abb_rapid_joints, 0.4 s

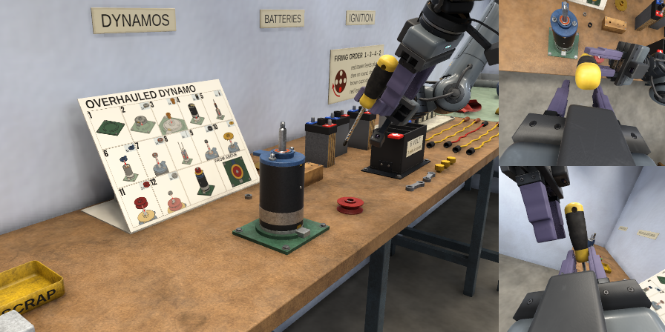R joints 28 1 -103 26 51 60 43, 394 106 283, 12 98 15, 85 -18 50, 26. L joints -31 1 -5 121 -22 -59 13, 336 135 303, 45 -26 -85, -27 -95 14, 46. Torso joints 774. Base. Camera 143 942 427, 49 -82 -30, -86 -52 -1
T_ROB_R: MoveAbsJ [28.0,0.8,-103.1,25.6,51.3,59.9,42.5], vmax, fine, tool0;
T_ROB_R: g_MoveTo 26.2;
T_ROB_L: MoveAbsJ [-31.4,1.1,-5.1,121.5,-22.3,-59.5,13.0], vmax, fine, tool0;
T_ROB_L: g_MoveTo 46.2;
Set_torso [774.4];
Set_base [0.0,0.0,0.0];

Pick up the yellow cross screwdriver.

T_ROB_R: MoveAbsJ [28.1,0.6,-102.7,25.2,50.7,60.8,42.3], vmax, fine, tool0;
T_ROB_R: g_MoveTo 0.0;
T_ROB_L: MoveAbsJ [-24.5,0.7,-7.7,117.3,-18.9,-62.4,12.0], vmax, fine, tool0;
Set_base [0.1,0.0,0.0];
